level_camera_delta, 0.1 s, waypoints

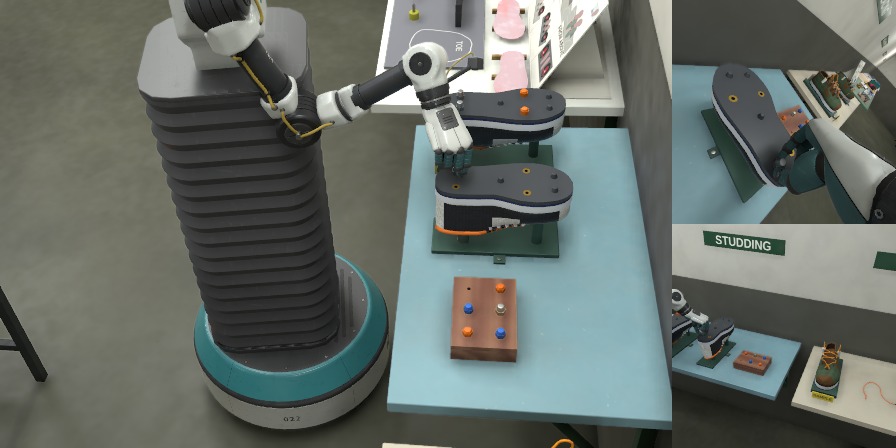R 142 1158 1309, 0 100 1, 38 1 -92, 3, tips 13 34 124, 17 59 125, 7 44 66, -10 41 58, -21 40 52. Base. Camera 1338, -6 70 71, 100 8 0

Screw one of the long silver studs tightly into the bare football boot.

R500500500499545501497t503517494i501485494m500500497r500500499l500500500 B500500500
